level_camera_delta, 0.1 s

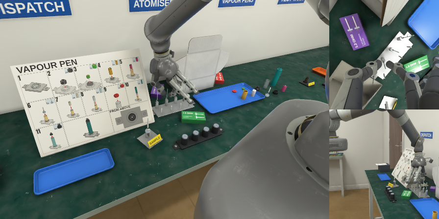R 36 474 732, 16 98 12, 89 -10 -44, 10, tips 0 -18 176, 30 124 157, 0 15 178, -30 122 159. Camera 1354, 3 61 79, 100 -6 0

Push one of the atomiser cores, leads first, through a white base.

R500500500500500500496t500504500i500501499m500497500r500503497
